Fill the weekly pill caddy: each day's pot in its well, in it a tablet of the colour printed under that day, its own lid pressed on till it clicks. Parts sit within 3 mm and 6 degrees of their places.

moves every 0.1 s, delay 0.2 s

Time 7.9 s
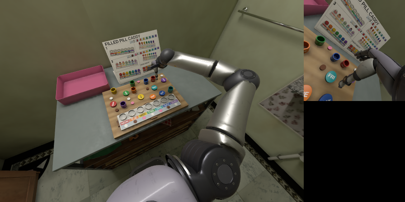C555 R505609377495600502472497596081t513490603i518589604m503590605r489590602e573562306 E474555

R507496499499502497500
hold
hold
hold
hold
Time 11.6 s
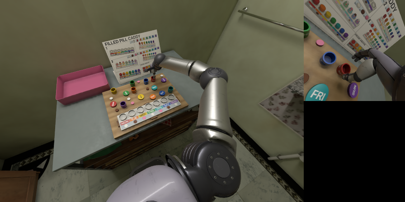C555 R501629395500600500473500596053t513506605i520572605m505572605r492534555e555568316 E474555

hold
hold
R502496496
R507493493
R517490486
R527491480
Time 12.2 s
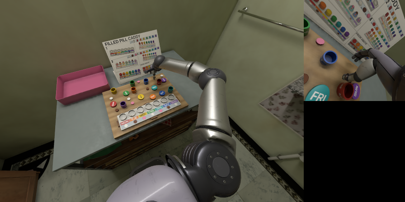C555 R502629394500600500473500596053t513506605i520572605m505572605r492534556e556568316 E474555

R530495477e537503483
R528500479e533504483
R519505485
R510507492
R503506496
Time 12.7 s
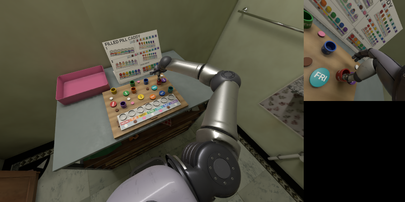C555 R511628388500600501473499596053t513506605i520572605m505572605r492534556e567568310 E474555

hold
hold
hold
hold
R500506499t500505500i500495500m500495500
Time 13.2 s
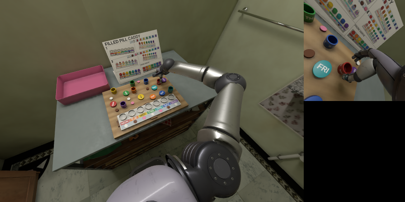C555 R512630387500600500473500596053t513506605i520572605m505572605r492534556e568569310 E474555

R500513498
R500517498i500495500m500495500
R500515498t500504500i500495500m500495500
R500510499t500504500i500495500m500495500
Rt500504500i500495500m500495500
Rt500504500i500495500m500495500
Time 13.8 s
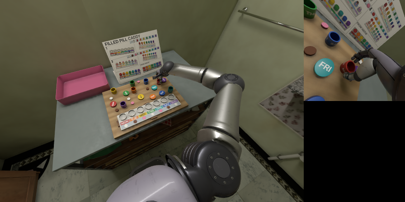C555 R513635386500600500473500596041t513512605i520565605m505565605r492534556e568570310 E474555

Rt500504500i500495500m500495500
Rt500504500i500495500m500495500
R499498499t500501500i500499500m500499500
R499495498t500507499i500498499m500498499r500500499
R498490497t500513497i499496498m500496498r500500497
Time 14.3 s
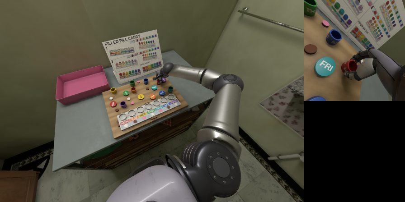C555 R513636386500600500473500596031t513515605i520559606m505559606r492534556e568570310 E474555

R494482492500499500500t501516496i499493498m500494497
R488474484500497500500t501514497
R478470472500495500500t501514497i499492499m500492498r500500498
R469469460500493500500r500500498
R462472452500491500500r500500498
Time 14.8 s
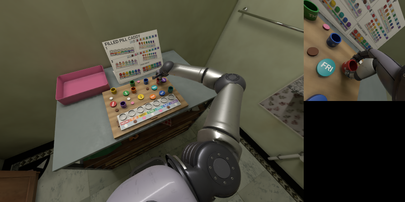C555 R511630384500600500471500596029t513517604i520559605m505560605r492534553e570568309 E474555

R459475447499490500500
R457480445499490500500r500500498e501496499
R457483444499490500500e496496502
R456487443500489500500
R456489443500489500500r500501498
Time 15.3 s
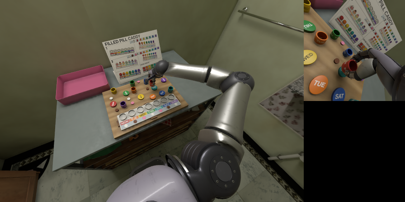C555 R496621365500600500460500592029t513517604i520559605m505559605r492534550e571565308 E474555

R456492443500489500500
R455493443500489500500
R455496443500489500500
R455499442499489500500t502514497r500501499
R456502442499490500500e465493514
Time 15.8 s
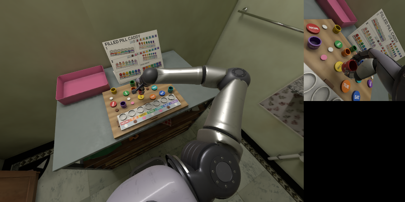C555 R479617344500600500447500585029t513517604i520559605m505559605r492535548e564562311 E474555

R456506443499490500500e460497515
R459511446500490500500
R462516451500491500500
R471522462500493500500
R479525473500495500500
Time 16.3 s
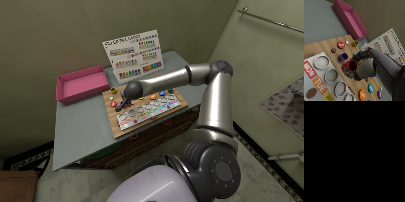C555 R462619322500600500436500577029t514517604i520559605m505559605r492536547e549560317 E474555

R488522484
R494517492
hold
R499505498
hold
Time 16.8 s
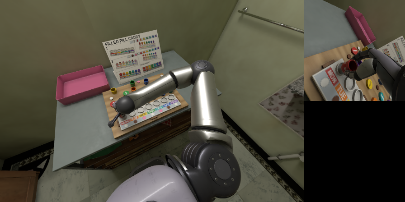C555 R456627314500600500432500573029t514517604i520559605m505559605r492536547e541562319 E474555

hold
hold
R501502499
R501504499
R501508499t500514497r500501500
R501510499
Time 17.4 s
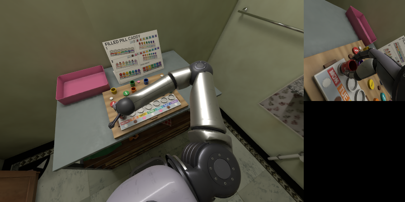C555 R456629314500600500432500573029t514517604i520559605m505559605r492536547e541563319 E474555

R500510499
R500509499
hold
hold
hold
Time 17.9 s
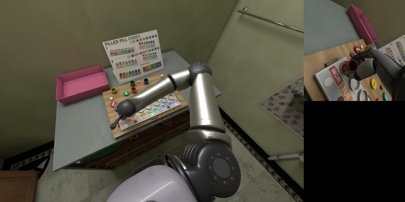C555 R456632314500600500432500573029t513517604i520559605m505559605r492536547e541565319 E474555

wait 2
Rt500511498i499494498m500494498
Rt500504500i500498500m500498500
Rt500499500i500501500m500501500
Rt500498500i500502500m500502500
Rt500497500i500503500m500503500
Rt500496500i500504500m500504500
Rt500491500i500512500m500511500r500499504
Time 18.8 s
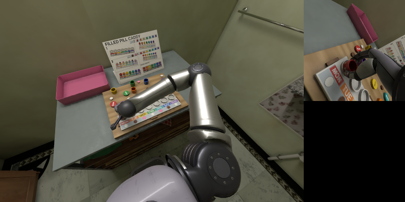C555 R456633313500600500432500573034t513515605i520561605m505562605r492536547e541565319 E474555

Ri500510500r500497505
Rt500495500r500498505
Rr500499505
hold
R499499500r500500503
